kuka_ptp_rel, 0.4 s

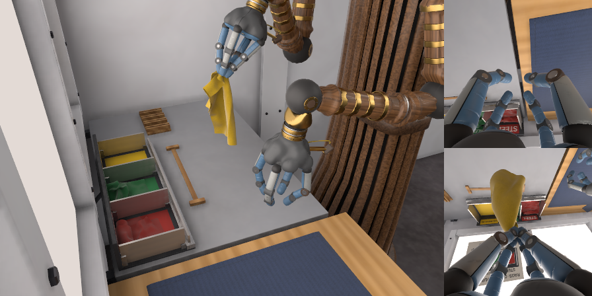R joints -29 1 -12 139 -15 -110 -13, 495 21 392, 53 13 -84, 57 68 46, 0, tips 0 -10 183, 9 1 183, -2 10 183, -13 2 182. L joints -41 -19 41 120 13 -95 -48, 467 311 141, 17 -2 -98, -59 80 -12, 44, tips 0 32 178, 31 0 179, 0 -32 179, -32 0 179. Torso joints 605. Base. Camera 867 998 794, -29 -79 -54, -94 35 -2

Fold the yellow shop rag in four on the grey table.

R: PTP_REL {A1 -0.70, A2 0.69, A3 -0.76, A4 -0.38, A5 -0.91, A6 0.28, A7 0.61}
R: GRIP(0.0)
L: PTP_REL {A1 -0.01, A2 -0.02, A3 -0.05, A4 0.04, A5 -0.02, A6 -0.01, A7 0.05}
